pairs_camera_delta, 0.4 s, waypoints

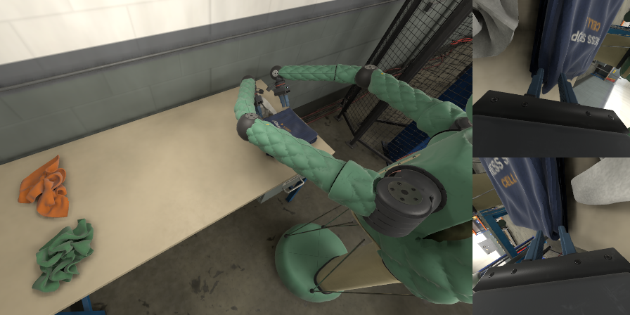R 324 -345 1417, 33 90 28, -46 -11 88, 30. L 141 -255 1336, 33 90 28, 46 11 -88, 30. Base. Camera 1828, 9 -56 -82

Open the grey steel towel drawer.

R: position x=+18 y=-45 z=-70 rotation rx=+18.6 ry=-9.3 rz=+8.3 | L: position x=-12 y=-35 z=-78 rotation rx=+18.4 ry=-9.5 rz=+8.8 | base forward=+0 left=+0 turn_left=+0.0
